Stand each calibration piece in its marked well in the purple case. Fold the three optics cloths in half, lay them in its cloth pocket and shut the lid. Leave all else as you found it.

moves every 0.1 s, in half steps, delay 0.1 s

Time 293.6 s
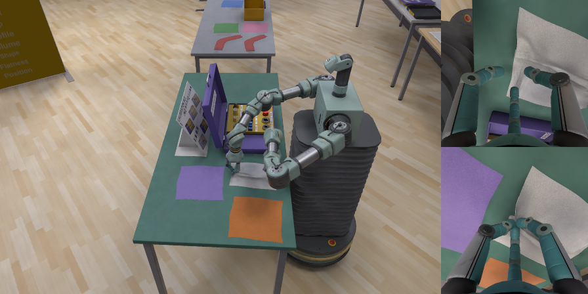C542 R513835577496600500600504493001t500494647i509506647m494505645e557758632 L565832572504600499420503441037t500526646i523487646m477487646e560769503

L502496500502544502500t500503501
L504498500502544502500
L502498498502544502500
L502496498500544502500
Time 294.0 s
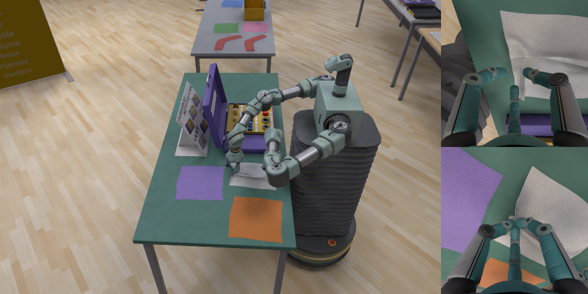C542 R513835577496600500600504493001t500494647i509506647m494505645e557758632 L565832572503600499406502466036t500526647i522487646m478487647e560766503

L502496498500544502500
L502496500500544502500
L502498500500544502500
L502498500500544502500
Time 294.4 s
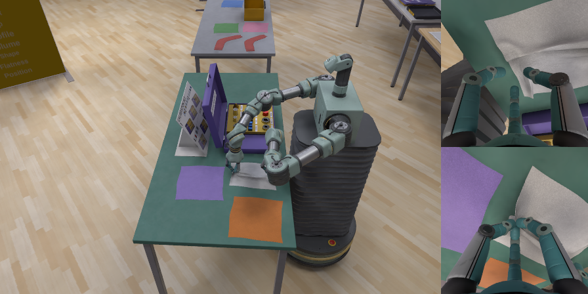C542 R513835577496600500600504493001t500494647i509506647m494505645e557758632 L564831571502600499400501494037t500526647i523487647m477487647e560763503

L502496498500544502500
L502496498502544502500
L504496500502544500500
L504498500500544500500
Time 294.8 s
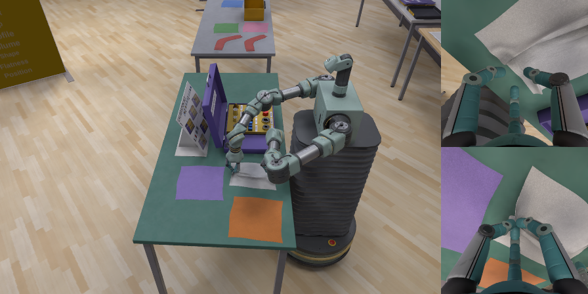C542 R513835577496600500600504493001t500494647i509506647m494505645e557758632 L564831570500600500402500522037t500526647i523487647m477487647e560761502

L502496500500544502500
L502498500500544502500e500482496
L502498498500544500500
L502496498500544500500
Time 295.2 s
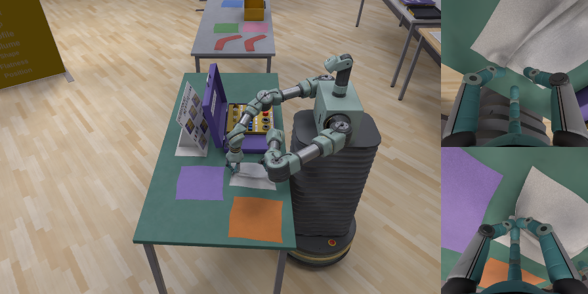C542 R513835577496600500600504493001t500494647i509506647m494505645e557758632 L565831570500600500413500549037t500526647i523487647m477487647e560758502

L502498500500544500500
L502498500500544500500
L502498500500544500500
L502496498500544500500
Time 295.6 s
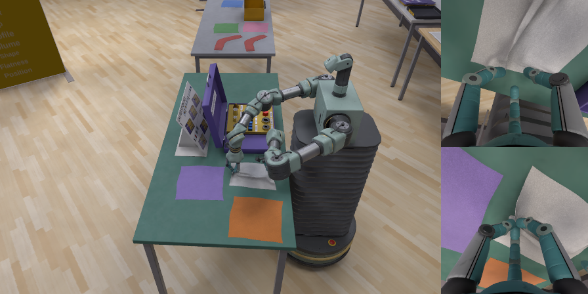C542 R513835577496600500600504493001t500494647i509506647m494505645e557758632 L564831570500600500430500571037t500526647i523487647m477487647e559755502

L502496498500544500500
L502496498500544500500
L502498500500542500500
L502498500500544500500
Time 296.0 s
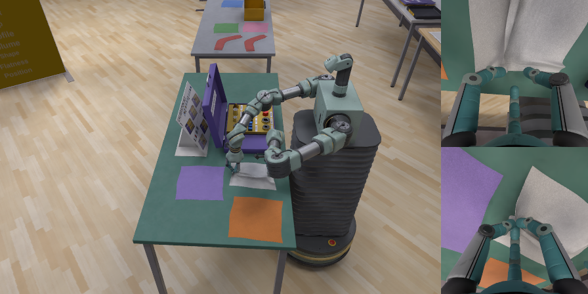C542 R513835577496600500600504493001t500494647i509506647m494505645e557758632 L564831569500600500453500588037t500526647i523487647m477487647e559753502

L502498500500544500500e498480506
L502498500500542502500
L502498500500528502500
L504496500
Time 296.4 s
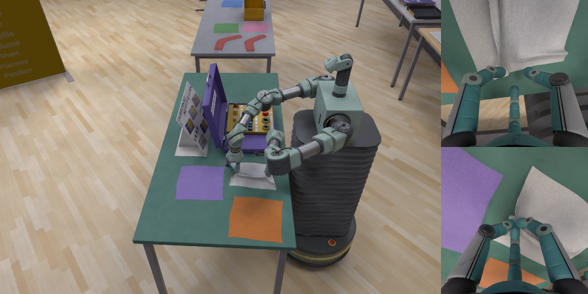C542 R513835577496600500600504493001t500494647i509506647m494505645e557758632 L564831569500600500479500598037t500526647i523487647m477487647e559749503

hold
hold
hold
hold
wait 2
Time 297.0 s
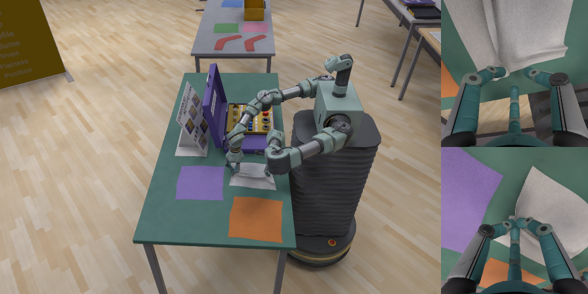C542 R513835577496600500600504493001t500494647i509506647m494505645e557758632 L564831568500600501481499598037t500526647i523487647m477487647e559749503

R506496502
hold
hold
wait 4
L502498502500516500500
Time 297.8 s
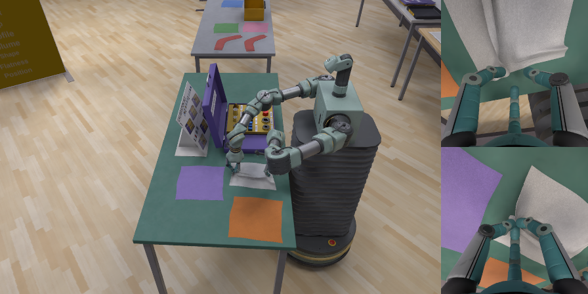C542 R514835577496600500600504493001t500494647i509506647m494505645e557758632 L564831568500600501481499598037t500526647i523487647m477487647e559749503

L502498500498532500500
L502498500498542500500
L502498500500544500500
L502498500500544500500
